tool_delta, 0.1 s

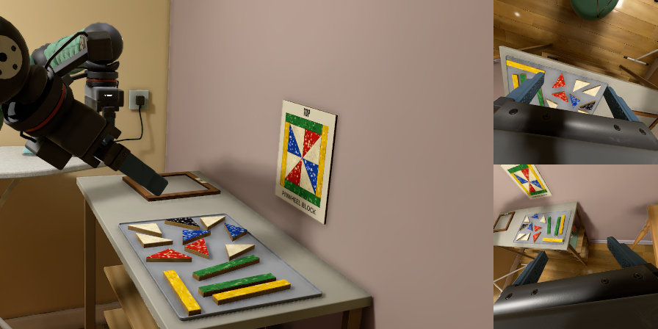R -132 168 625, 53 60 61, 69 12 -71, 110. L -300 260 1160, 1 100 -2, -48 2 88, 110. Base. Camera 540, 2 24 97, 100 -7 0

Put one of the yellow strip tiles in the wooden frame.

R500500500500500500500 L489477517509503486500 B500500500
